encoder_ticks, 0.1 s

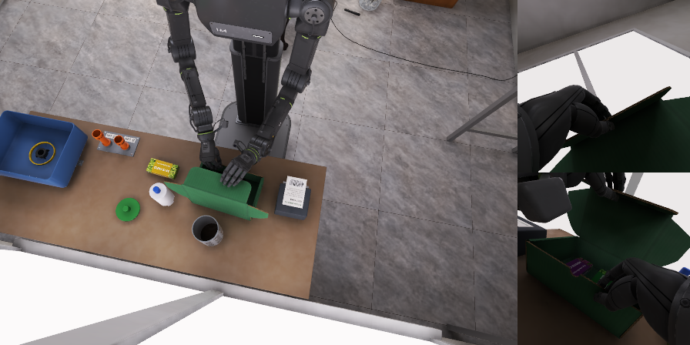R joints -7 11 -28 101 -2 -35 37, 443 -33 831, 21 39 -90, 97 3 24, 0, tips 14 33 104, 20 43 105, 3 41 105, -10 38 102, -23 39 91. L joints 0 -1 -16 84 -12 32 17, 543 28 991, 89 -42 -20, -22 1 -98, 3, tips 13 -31 105, 18 -46 104, 4 -47 107, -11 -47 104, -23 -47 91. Torso joints 836. Base. Camera 815 193 1935, -32 -6 -94, -20 98 1
1968,2178,1725,3202,2020,1649,2475,0,14,33,104,20,43,105,3,41,105,-10,38,102,-23,39,91,2044,2032,1865,3006,1915,2408,2237,3,13,-31,105,18,-46,104,4,-47,107,-11,-47,104,-23,-47,91,836,0,0,2048

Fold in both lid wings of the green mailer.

1969,2178,1725,3201,2020,1650,2475,0,14,59,90,16,29,98,4,35,102,-9,34,99,-22,38,91,2058,2032,1860,2960,1940,2430,2220,9,13,-26,104,18,-54,105,4,-52,106,-10,-52,103,-23,-53,91,836,0,0,2048
